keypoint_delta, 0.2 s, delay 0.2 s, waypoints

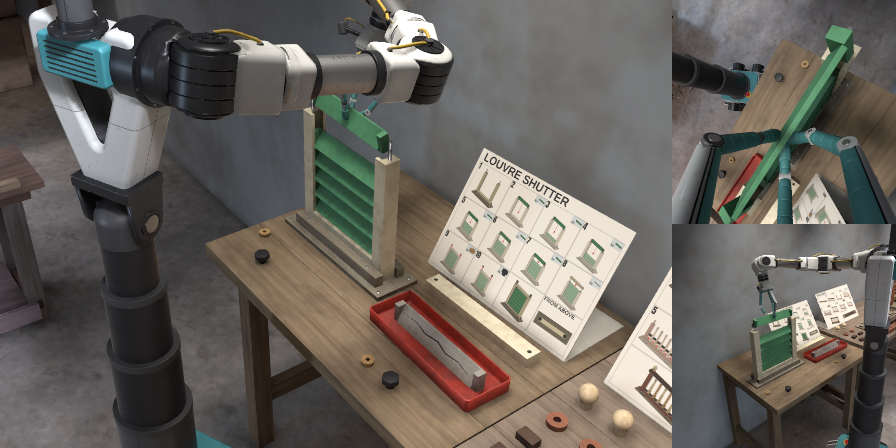R 36 842 1660, -31 94 -17, 76 35 55, 2, tips 0 -10 199, 4 5 198, -5 4 198. Base. Camera 1206, 0 56 83, 100 0 0

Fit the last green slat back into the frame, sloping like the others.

R501510497495498499501502505t500516494i485489493m515489493 B500500500
